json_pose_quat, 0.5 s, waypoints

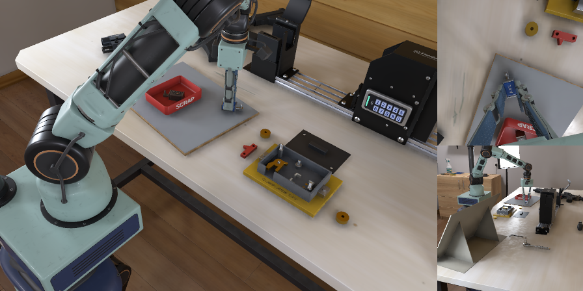R 504 0 45, 0 0 -100, -87 -49 0, 23. Base. Camera -205 -543 697, 57 46 -68, 65 -76 4
{"arm": {"position": [0.504, 0.000, 0.045], "rotation": [0.001, -0.862, 0.507, 0.003], "gripper": 0.023}, "base": [0.000, 0.000, 0.000]}

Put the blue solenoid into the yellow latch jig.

{"arm": {"position": [0.486, -0.051, 0.097], "rotation": [0.001, -0.613, 0.790, 0.007], "gripper": 0.000}}
